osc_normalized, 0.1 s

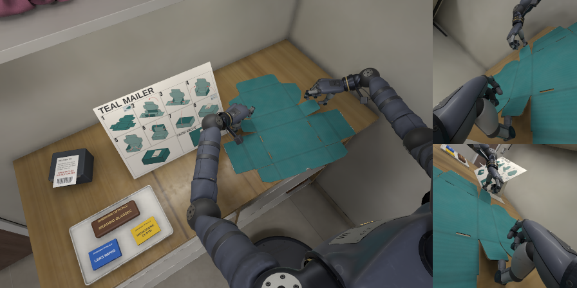R 624 -335 39, 18 32 -93, 44 82 37, 30, tips 15 15 107, 16 78 107, 6 43 75, -10 40 66, -21 39 60. L 643 -21 39, 14 -34 -93, -34 86 -37, 31, tips 15 -15 107, 16 -78 107, 6 -43 74, -10 -40 66, -22 -39 59. Base. Camera 145 311 870, 47 -19 -86, -39 -92 -1

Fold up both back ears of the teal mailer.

[0.004, 0.036, 0.043, 0.032, -0.014, -0.015, 0.42, 0.000, 0.000, 0.000, 0.000, 0.000, 0.000, 0.000, 0.000, 0.000, 0.000, 0.000, 0.000, 0.000, 0.000, 0.000, -0.001, -0.035, 0.041, -0.036, -0.011, 0.014, 0.42, 0.000, 0.000, 0.000, 0.000, 0.000, 0.000, 0.000, 0.000, 0.000, 0.000, 0.000, 0.000, 0.000, 0.000, 0.000, 0.000, 0.000, 0.000]
